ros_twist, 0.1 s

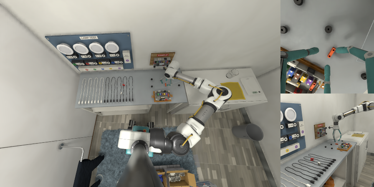R 612 -214 61, 0 0 -100, 18 -98 0, 48, tips 0 -30 199, 27 15 199, -27 16 199. Base. Camera 107 5 1045, 34 4 -94, 10 -99 0

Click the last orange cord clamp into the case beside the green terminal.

twist: {linear: {x: -0.001, y: -0.020, z: -0.006}, angular: {x: 0.00, y: 0.00, z: 0.00}}
gripper: {position: 0.048}
thumb: {thumb_x: 0.000, thumb_y: 0.000, thumb_z: 0.000}
index: {index_x: 0.000, index_y: 0.000, index_z: 0.000}
middle: {middle_x: 0.000, middle_y: 0.000, middle_z: 0.000}
cmd_vel: {linear: {x: 0.000, y: 0.000}, angular: {z: 0.00}}
